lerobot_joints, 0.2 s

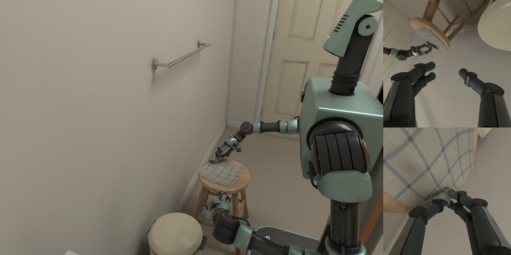R joints -12 42 89 76 -45 -63, 483 -383 492, 56 39 -73, 49 55 68, 0, tips 0 -5 146, 12 9 147, -12 5 148. L joints -21 12 118 -110 66 50, 394 84 602, 38 -82 -42, 70 56 -45, 45, tips 0 32 145, 12 -31 147, -12 -30 147. Torso joints 447. Camera 230 792 1311, 30 -83 -47, -94 -35 1
{"right_j1.pos": -12.3, "right_j2.pos": 41.6, "right_j3.pos": 88.9, "right_j4.pos": 76.2, "right_j5.pos": -44.8, "right_j6.pos": -63.2, "right_grip.pos": 0, "right_thumb_x.pos": 0.0, "right_thumb_y.pos": -4.9, "right_thumb_z.pos": 145.8, "right_index_x.pos": 11.5, "right_index_y.pos": 8.6, "right_index_z.pos": 147.0, "right_middle_x.pos": -11.5, "right_middle_y.pos": 4.8, "right_middle_z.pos": 147.9, "left_j1.pos": -20.7, "left_j2.pos": 11.5, "left_j3.pos": 118.1, "left_j4.pos": -110.3, "left_j5.pos": 65.9, "left_j6.pos": 50.0, "left_grip.pos": 36, "left_thumb_x.pos": 0.0, "left_thumb_y.pos": 31.7, "left_thumb_z.pos": 145.4, "left_index_x.pos": 11.5, "left_index_y.pos": -30.6, "left_index_z.pos": 146.7, "left_middle_x.pos": -11.5, "left_middle_y.pos": -30.1, "left_middle_z.pos": 146.5, "t1.pos": 447.3}

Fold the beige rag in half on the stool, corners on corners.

{"right_j1.pos": -14.9, "right_j2.pos": 38.5, "right_j3.pos": 99.5, "right_j4.pos": 56.3, "right_j5.pos": -50.2, "right_j6.pos": -50.4, "right_grip.pos": 0, "right_thumb_x.pos": 0.0, "right_thumb_y.pos": 4.7, "right_thumb_z.pos": 141.4, "right_index_x.pos": 11.5, "right_index_y.pos": 1.4, "right_index_z.pos": 144.0, "right_middle_x.pos": -11.5, "right_middle_y.pos": -5.4, "right_middle_z.pos": 143.5, "left_j1.pos": -20.7, "left_j2.pos": 11.5, "left_j3.pos": 118.1, "left_j4.pos": -110.3, "left_j5.pos": 65.9, "left_j6.pos": 50.0, "left_grip.pos": 36, "left_thumb_x.pos": 0.0, "left_thumb_y.pos": 31.9, "left_thumb_z.pos": 145.1, "left_index_x.pos": 11.5, "left_index_y.pos": -30.6, "left_index_z.pos": 147.0, "left_middle_x.pos": -11.5, "left_middle_y.pos": -30.2, "left_middle_z.pos": 146.4, "t1.pos": 447.3}
